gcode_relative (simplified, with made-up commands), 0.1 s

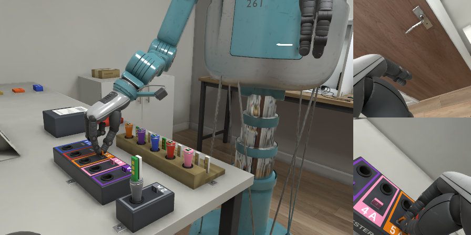R 476 -310 60, 10 -5 -99, 88 -45 11, 0, tips 15 41 123, 16 53 125, 7 45 63. L 463 92 310, 0 0 -100, -100 0 0, 96, tips 15 12 123, 21 -106 124, 4 -106 125. Base. Camera 947 70 313, -89 -36 -28, -39 92 4

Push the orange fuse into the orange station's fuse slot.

T1 G91 G1 X-0.4 Y0.0 Z-1.3 A0.3 B1.5 C0.0 S0.0
